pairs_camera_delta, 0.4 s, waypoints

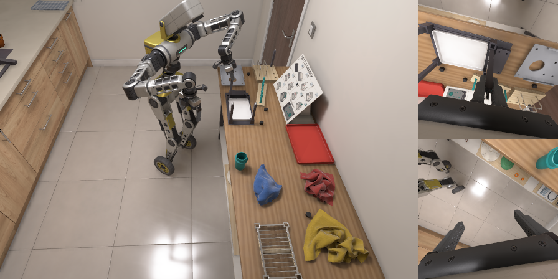R -98 -135 1376, -3 65 76, 71 54 -44, 110. L 154 -404 1737, 32 61 72, -2 -76 65, 13. Base. Camera 1238, 3 -65 -76

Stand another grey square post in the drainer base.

R: position x=+0 y=+0 z=+0 | L: position x=-10 y=+3 z=+4 rotation rx=+0.0 ry=+0.1 rz=+0.0 grip=-13 | base forward=+0 left=+0 turn_left=+0.0
